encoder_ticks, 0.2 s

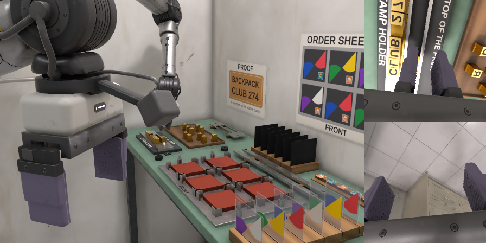R joints 5 47 4 105 50 -108 9, 410 -486 1170, 0 0 -100, 0 -100 0, 94. L joints 8 77 -85 113 31 -57 18, 84 471 961, -23 26 -94, 73 68 0, 21. Torso joints 649. Base. Camera 626 -766 1326, -34 91 -25, 94 35 -2
2109,2585,2093,3245,2613,814,2150,94,2137,2929,1083,3339,2401,1398,2256,21,649,0,0,2048

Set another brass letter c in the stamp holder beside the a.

2109,2586,2093,3245,2613,814,2150,94,2155,2968,1095,3299,2462,1449,2177,31,649,0,0,2048
